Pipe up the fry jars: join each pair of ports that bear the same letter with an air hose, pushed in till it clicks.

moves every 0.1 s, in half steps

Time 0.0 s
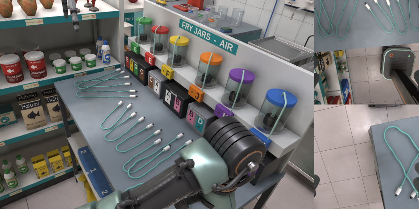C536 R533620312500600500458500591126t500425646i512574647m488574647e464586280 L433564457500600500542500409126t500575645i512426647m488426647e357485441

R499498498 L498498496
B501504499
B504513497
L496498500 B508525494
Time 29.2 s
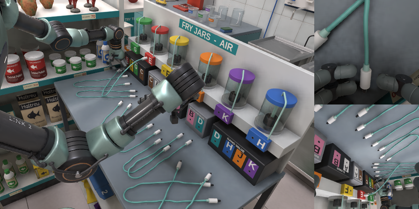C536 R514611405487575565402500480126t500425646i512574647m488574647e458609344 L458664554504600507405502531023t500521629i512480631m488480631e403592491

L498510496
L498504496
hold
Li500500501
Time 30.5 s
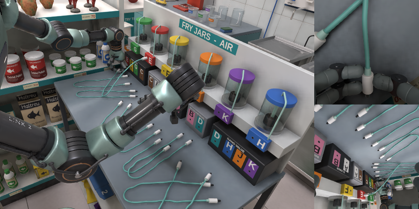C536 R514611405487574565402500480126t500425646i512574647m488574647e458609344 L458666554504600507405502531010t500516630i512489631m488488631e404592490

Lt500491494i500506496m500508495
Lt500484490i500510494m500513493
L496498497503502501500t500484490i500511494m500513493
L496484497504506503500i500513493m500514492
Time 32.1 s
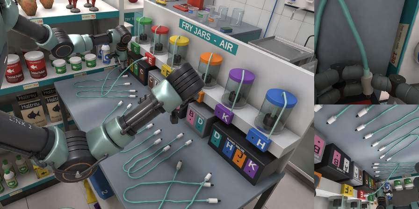C536 R514611405487575565402500480126t500425646i512574647m488574647e458609344 L460658554487594532443467575006t500513629i512489630m488490631e406598485

L506492499509528514500
L510494502507522510500
L512494506505514506500
L508494503
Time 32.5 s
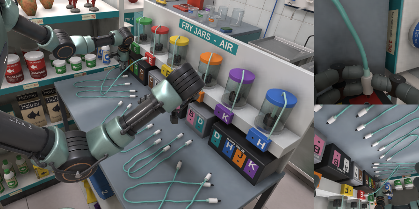C536 R514611405487575565402500480126t500425646i512574647m488574647e458609344 L462657555486591538457460581006t500513629i512489630m488490631e408598483

L502496499501502502500
hold
L498496496
hold
hold
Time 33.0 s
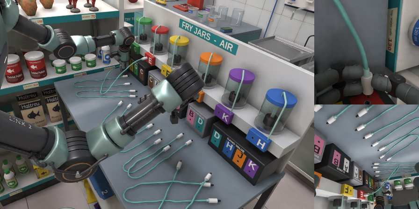C536 R514611405487574565402500480126t500425646i512574647m488574647e458609344 L463657555485591538457459581006t500513629i512489630m488490631e409598483

L501496497503508496500
L504494498504514494500
L503494501502510495500
L504496503
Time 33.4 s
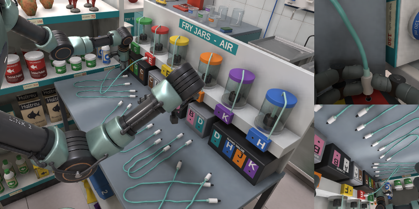C536 R514610405487574565402500480126t500425646i512574647m488574647e458609344 L464656556491591540461460583006t500513629i512489630m488490631e406600483

L508496503
L510496502
L511496504
L514494507t500487492i500512494m500513493
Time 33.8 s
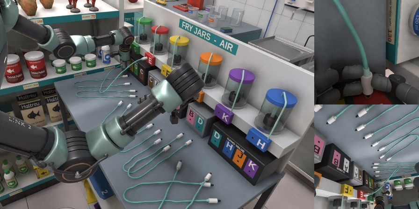C536 R514610405487574565402500480126t500425646i512574647m488574647e458609344 L465656557490591540461460583006t500513628i512489630m488490631e409598483

L518494509t500485491i500513493m500514492
L520492510t500484490i500514492m500515491
L524492513
L527490514
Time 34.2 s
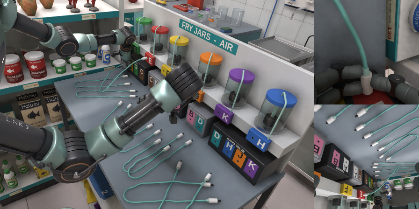C536 R513610405487574566402500480126t500425646i512574647m488574647e458609345 L466656557489591539462460583006t500512628i512489630m488489631e413595483

L527490514
hold
hold
L509496505
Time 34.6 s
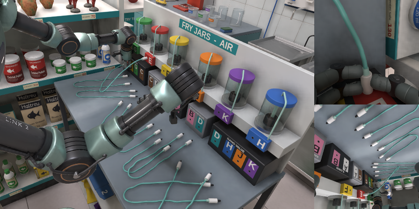C536 R514610405487574566402500480126t500425646i512574647m488574647e458609344 L467656558490591540462460583006t500512628i512489630m488490630e414594483

L497498499
L495500498
L496500497
hold
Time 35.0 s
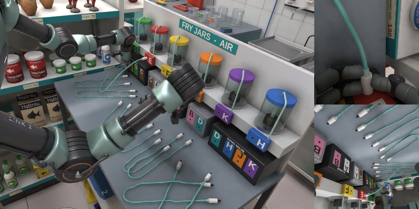C536 R514611405487574565402500480126t500425646i512574647m488574647e458609344 L467656558491591540462459583006t500512628i512489630m488490630e411596483

hold
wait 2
Lt500486491i500512493m500513492
Lt500494496i500504497m500505496
Lt500504500i500495500m500495499
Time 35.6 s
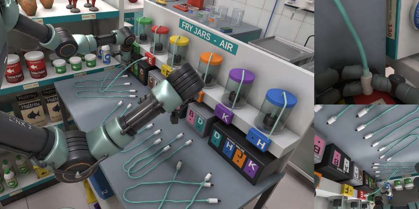C536 R514611405487574565402500480126t500425646i512574647m488574647e458609344 L467656558491591540461460583007t500513628i512488630m488489630e411596483

Lt500508502i500492501m500491500
Lt500508502i500491501m500491501
Li500494501m500494501
Lt500502500i500498500m500498500
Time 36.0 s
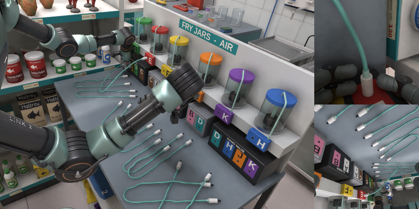C536 R514611405487575565402500480126t500425646i512574647m488574647e458609344 L467657558491591540461460583024t500521630i512480631m488480631e411596483

hold
L498488492497500499500
L502476481496498497500t500499500
L506474471490496494500
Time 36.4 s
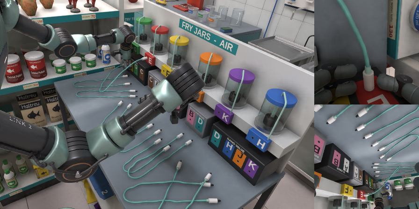C536 R514611405487574565402500480126t500425646i512574647m488574647e458609344 L467654555492592538460462584023t500521630i512480631m488480630e410597483

L511484462481492489500
L511494459475488485500
L511504459475486485500
L511508464475486485500
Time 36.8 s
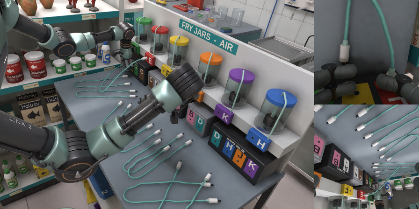C536 R514611405487574565402500480126t500425646i512574647m488574647e458609344 L470654547499598521450481584023t500520630i512480631m488480630e408597484

L511510464474488483500
L510508466478490486500
L507508472482492491500
L503502483488494494500
